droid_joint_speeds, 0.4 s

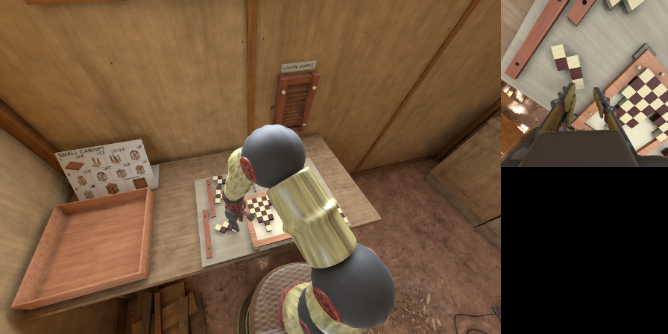R joints -24 11 44 105 -2 21 -23, 429 173 79, 0 -1 -100, 75 -67 1, 39. Torso joints 303. Base. Camera 52 181 969, 62 -12 -77, -18 -98 0

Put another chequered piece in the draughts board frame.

[-0.10, 0.10, 0.00, -0.10, -0.01, 0.00, -0.17, 0.71, 0.000, 0.000, 0.000, 0.000]
